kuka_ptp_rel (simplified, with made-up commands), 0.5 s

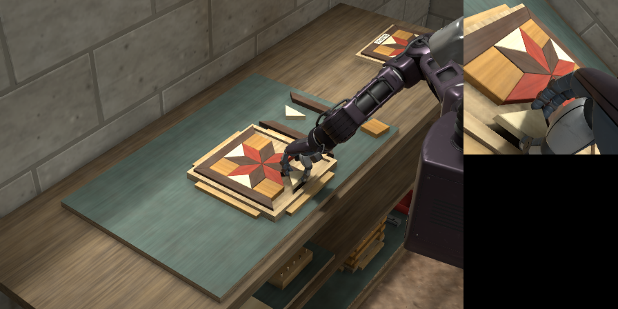R joints 88 63 -116 126 32 -64 93, 452 -227 881, 0 0 -100, 98 -18 0, 29, tips 13 19 104, 21 61 105, 5 60 105, -8 35 47, -18 35 43. Torso joints 671. Base. Camera -58 1003 1924, 39 -70 -60, -88 -48 -1

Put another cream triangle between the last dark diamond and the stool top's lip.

PTP_REL {A1 -1.90, A2 -0.53, A3 -0.14, A4 -1.16, A5 -1.93, A6 0.88, A7 1.00}
GRIP(14.3)
